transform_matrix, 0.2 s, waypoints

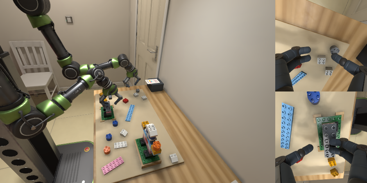R 407 32 75, -1 0 -100, -100 -5 1, 37, tips 0 -27 130, 12 27 130, -12 26 130. L 583 250 74, 0 0 -100, 96 27 0, 48, tips 0 33 129, 12 -32 131, -12 -32 130. Base. Camera 409 -617 601, 21 81 -55, 97 -22 5
right matrix: 0.053 -0.999 -0.009 0.407 -0.999 -0.053 0.002 0.032 -0.003 0.009 -1.000 0.075; gripper: 0.037; thumb: 0.000 -0.027 0.130; index: 0.012 0.027 0.130; middle: -0.012 0.026 0.130
left matrix: -0.274 0.962 -0.002 0.583 0.962 0.274 -0.004 0.250 -0.004 -0.003 -1.000 0.074; gripper: 0.048; thumb: 0.000 0.033 0.129; index: 0.012 -0.032 0.131; middle: -0.012 -0.032 0.130
base: 0.000 0.000 0.000

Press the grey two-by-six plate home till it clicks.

right matrix: 0.052 -0.999 -0.002 0.408 -0.999 -0.052 -0.001 0.030 0.001 0.002 -1.000 0.079; thumb: 0.000 -0.027 0.129; index: 0.012 0.027 0.133; middle: -0.012 0.028 0.133
left matrix: -0.266 0.964 -0.011 0.583 0.964 0.266 0.005 0.250 0.008 -0.009 -1.000 0.074; gripper: 0.047; index: 0.012 -0.032 0.130
